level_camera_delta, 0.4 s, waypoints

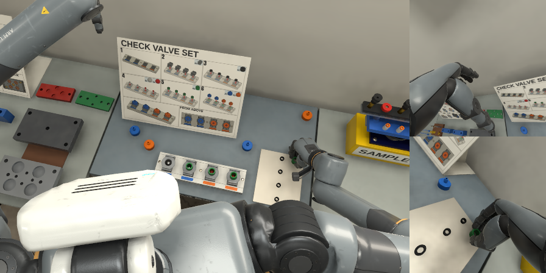R 303 1000 379, 0 100 0, -17 0 99, 15, tips 16 29 124, 25 60 125, 6 61 125, -13 41 65. L -243 526 563, 0 100 0, 21 0 -98, 96, tips 17 13 122, 29 -106 123, 6 -107 125, -18 -107 121. Camera 1032, 0 91 42, 100 0 0

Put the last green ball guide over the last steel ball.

R455479499500483500485t502507499i500496499m500497499r500500496 L500500500
